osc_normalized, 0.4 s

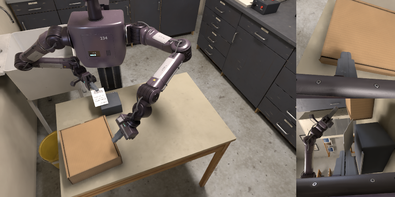R 227 -52 911, 83 56 -4, -4 -1 -100, 0. L 599 64 944, 18 -64 -75, -90 -41 13, 0. Base. Camera 1094 165 1759, -67 7 -74, 11 99 0

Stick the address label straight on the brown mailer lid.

[0.306, -0.308, 0.039, -0.006, 0.025, 0.046, 0.99, -0.016, -0.037, -0.005, 0.000, 0.000, 0.000, 1.00, 0.000, 0.000, 0.000]
